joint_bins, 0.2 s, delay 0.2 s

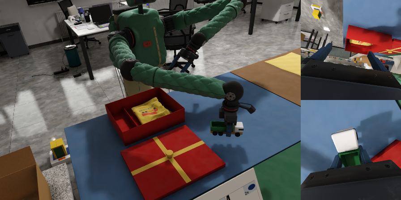R joints 92 28 -96 54 -86 86 -14, 1043 -275 60, 0 0 -100, 64 -77 0, 46. L joints 111 31 -108 121 -54 31 147, 575 -140 188, -16 -72 -67, 97 -22 0, 110. Torso joints 564. Camera 1487 -993 761, -70 48 -53, 62 78 -10

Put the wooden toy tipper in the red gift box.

130 130 129 130 129 130 132 83 128 128 128 128 128 128 128 255 128
